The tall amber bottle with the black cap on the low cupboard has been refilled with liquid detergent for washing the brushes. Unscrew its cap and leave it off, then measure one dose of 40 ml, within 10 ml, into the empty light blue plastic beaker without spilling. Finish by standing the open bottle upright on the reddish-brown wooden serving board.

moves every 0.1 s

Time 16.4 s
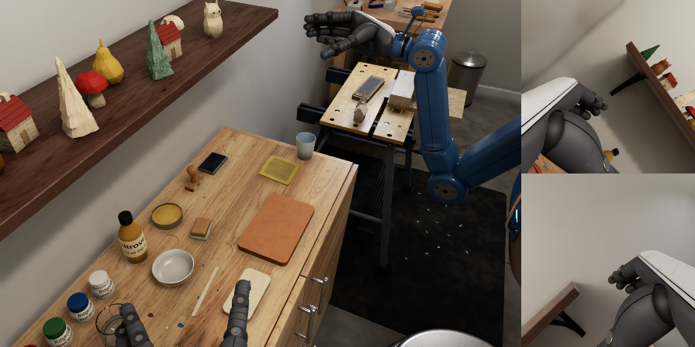C542 R539608505402516485482486597136t521485675i530648677m506649678r482650673l460647646e648706476 L477630323477503597597494523136t521515675i530352677m506351678r482350673l460353646e597709279

R502499500 L502499500
Ri499500500m500498500
Ri497500500m500473498r500485502l500497502
Ri494500500m501437479r501441491l502469509 L501498501
Ri493500499m502423446r502416458l509424494
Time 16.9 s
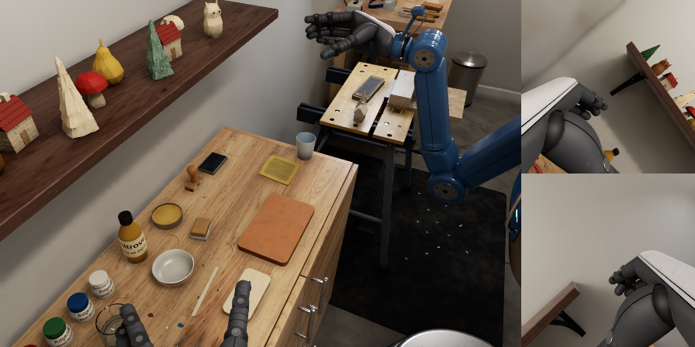C542 R539608505402516485482486597127t521485675i527648677m506617674r482626674l461638650e648706476 L477630323477503597597494523136t521515675i530352677m506351678r482350673l460353646e597709279

Rm503445439r503430424l510414454
Rm502477457r502469435l506446436
Rm501495484r501494470l501486452
R501499501m500499491r501500497l500501478
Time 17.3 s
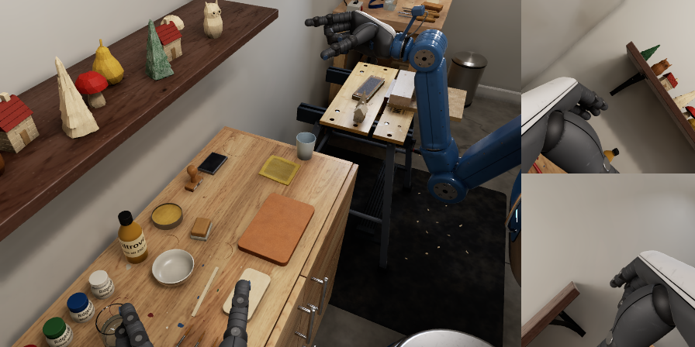C542 R539608505402516485482486597097t521484675i522643678m509562612r485557598l469554594e648706476 L477630323477503597597494523136t521515675i530352677m506351678r482350673l460353646e597709279

Rm500500493r501500497
Rr500500497l501501496 L500499504t500499500i500501500m500501500r500501500
Rr500500497l501501498 L499499509499498500500t500499500i500501500
Rr500500497 L495500518498496500500t500497501i500503501m500503500r500504500l500502501
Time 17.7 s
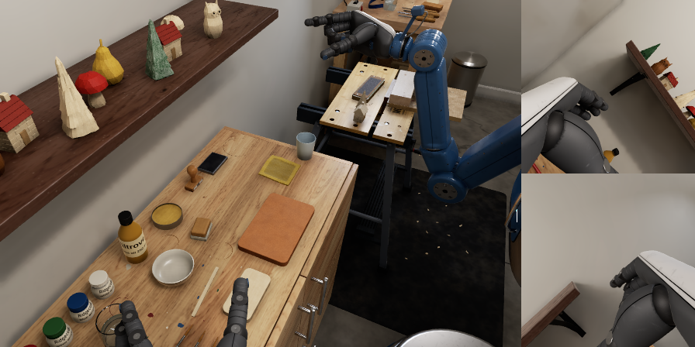C542 R539608505402516485482486597097t521484675i522643678m509562605r486557596l470556586e648706476 L476630325477504597597494524136t521514675i530353677m506352678r482351673l460353646e597709280

L491501529497494500500t500497501i500503501m500501500r500501500l500501500
L487502540496493500500t500494501i500506501m500503500r500503500l500502501
L484503548495492500500m500505500r500505500l500502501
L483504551494490500500t500495500i500504500l500504503
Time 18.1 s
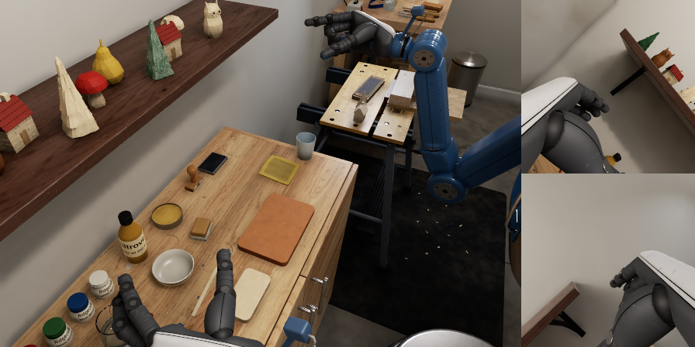C542 R539608505402516485482486597097t521484675i522643678m509562605r486557594l470556585e648706476 L470632340467509594594495533130t522509677i530359678m506355678r482355673l460355647e592710289

L483505552494490499500t500496500i500504500m500505500r500505500l500506503
L482507551495490499500t500495500i500504500m500505500r500505500e485502539
L481511550495490500500t500495500i500504500m500505500r500505500e488500528
L480517546494491500500t500495500i500503500m500505500r500505500l500501500e490498513
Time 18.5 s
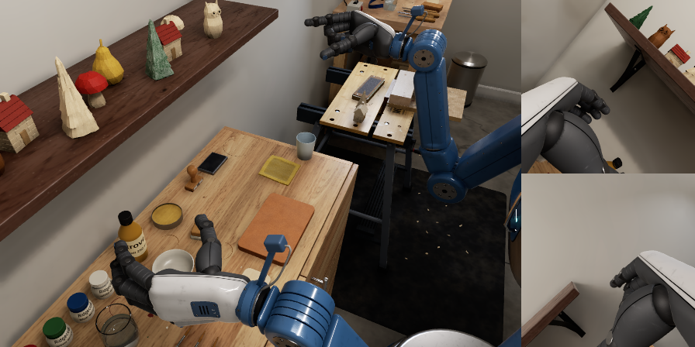C542 R539608505402516485482486597097t521484675i522643678m509562605r486557594l470556585e648706476 L460636361454517587588497547118t522503677i530364678m506362678r482362673l461365652e586711305

L479522543495491500500t500495500i500503500m500505500r500505500l500502501e491497511
L479529539496492500500t500495500i500503500m500505500r500505500l499502501e495499513
L479535535496493500500t499496500i500504500m500505500r500505500l499501500e496500512
L479539530496493499500t499496500m500505500r500505500l500502501e496499504
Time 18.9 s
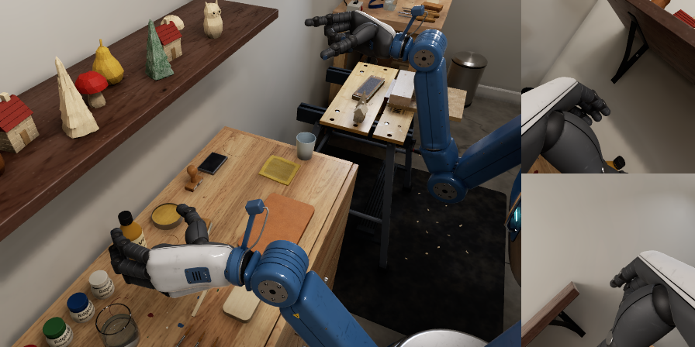C542 R539608505402516485482486597097t521484675i522643678m509562605r486557594l470556585e648706476 L450648377445523580582501557107t522497677i530368678m506368678r482368672l461369654e584711309

L479542525497494499500t500496500i500503500m500505500r500505500l500502501e498499506
L480545521497494500500t500496500i500503500m500505500r500505500l500503501e499500505
L481547519497495500500t500496500i500503500m500505500r500504500e499501507
L482544516497495499500t500497500i500503500m500505500r500504500l500502500e498500506
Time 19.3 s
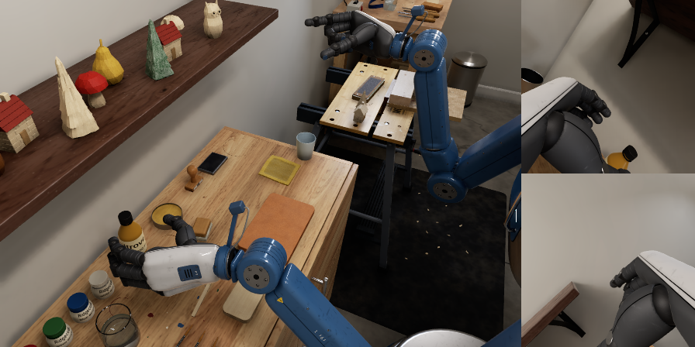C542 R539608505402516485482486597097t521484675i522643678m509562605r486557594l470556585e648706476 L440667386438526574577504563097t521492677i530372678m506374678r483374672l462376656e583711310

L484539513498496499500t500497500i500503500e495498505
L489530510499497499500i500503500l499497499e496498504
L493520506499498500500i500503500e496499503
L497510502i500499500e496498502
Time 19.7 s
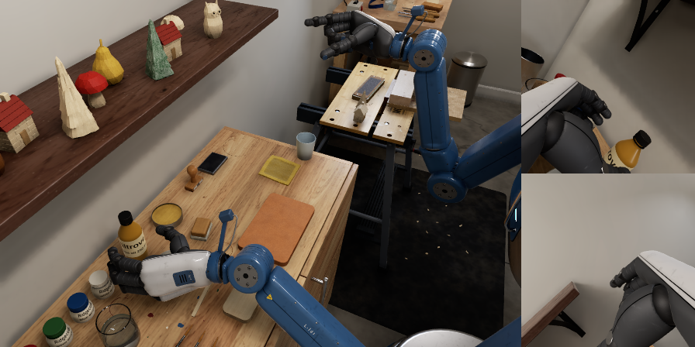C542 R539608505402516485482486597097t521484675i522643678m509562605r486557594l470556585e648706476 L434681391435528571575505566091t521489677i530376678m506378678r483377672l462379656e582710311

Lt500491500i500503500m500503500e496499501
L501500500t500500499i500501500m500501500l499495499
Lt500498500i500501500l499496499
Lt500505500i500501500m500499500
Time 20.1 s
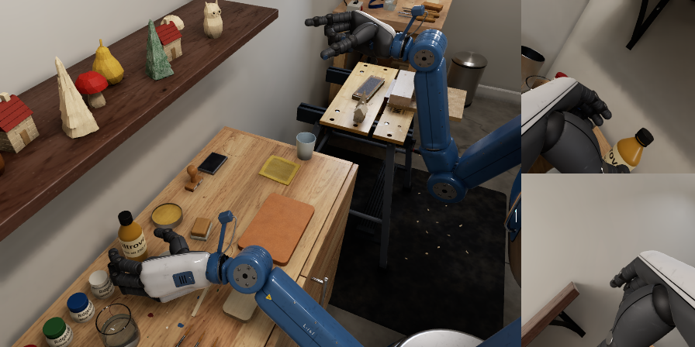C542 R539608505402516485482486597097t521484675i522643678m509562605r486557594l470556585e648706476 L434682391435528571574505567087t521487676i529377678m506379678r483377672l461375656e582710311

Lm500499500
L501498499
L501497498l500499500
hold
hold
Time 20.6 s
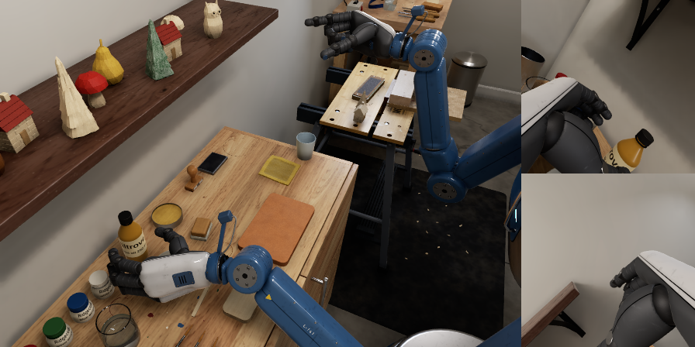C542 R539608505402516485482486597097t521484675i522643678m509562605r486557594l470556585e648706476 L434681391435528571574505567090t521489677i529378678m506378678r483377672l461375656e582710311

L500499501t500499500i500499500
L498502504r500502500l500500499
L495504509t500491500i500504500m500502500r500506500l500503499e494497508
L491508515t500499500i501500500m500501500r500501500l499498499e485494504
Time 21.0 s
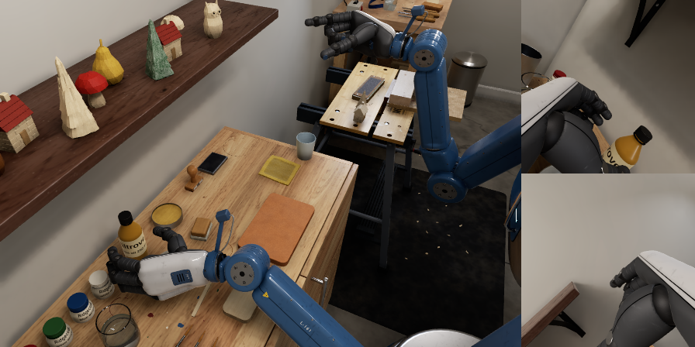C542 R539608505402516485482486597097t521484675i522643678m509562605r486557594l470556585e648706476 L432683394435528571575505566084t521485677i529379678m506379678r483380672l462378656e581710312

L487511520t500497500i500503500m500505500r500503500l499499499e482492507
L486514522t500496500i500504500m500505500r500505500l499502499e485494516
L487512522t500496500i500507500m500505500r500505500l500507500e485493516
L490509518t500496500i500504500m500505500r500505500l500504500e484493509
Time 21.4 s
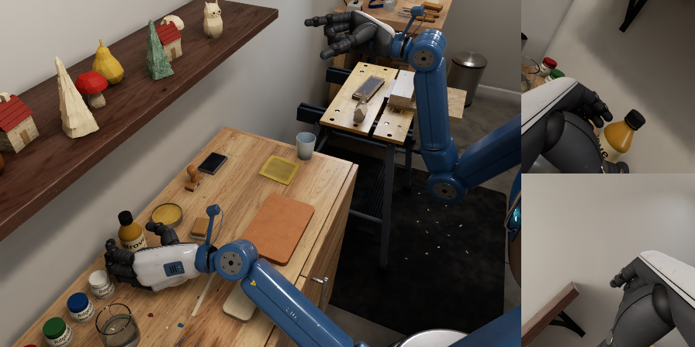C542 R539608505402516485482486597097t521484675i522643678m509562605r486557594l470556585e648706476 L426689403435528571575505566076t521481677i530384678m506384678r483385673l461381655e575707316

L493505511t500496500i500505500m500505500r500505500l500505500e486493504
L497502504i500505500m500505500l500505500e492496502
L500500500t500495500i500504500m500502500e496498501
Lt501478497i500511499m500506499
